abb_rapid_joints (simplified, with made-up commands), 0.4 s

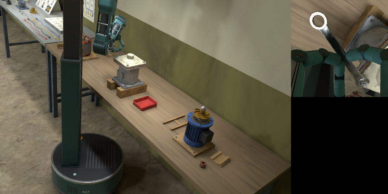R joints -67 -18 135 28 -90 129, 132 222 228, 9 1 -100, 54 -84 4, 8, tips 0 -8 136, 18 10 137, -7 4 136. Torso joints 833. Base. Camera 43 -1619 986, 16 85 -51, 98 -11 13
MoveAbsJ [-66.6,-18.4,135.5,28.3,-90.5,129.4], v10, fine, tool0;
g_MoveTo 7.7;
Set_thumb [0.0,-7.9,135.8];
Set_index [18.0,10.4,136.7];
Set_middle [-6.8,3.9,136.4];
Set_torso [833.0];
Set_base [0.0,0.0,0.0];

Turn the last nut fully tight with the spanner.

MoveAbsJ [-65.6,-18.0,135.1,26.8,-89.2,132.2], v30, fine, tool0;
g_MoveTo 0.0;
Set_thumb [0.0,-5.6,134.2];
Set_index [13.3,7.6,134.2];
Set_middle [-2.7,1.4,133.6];
Set_base [0.1,0.0,0.0];
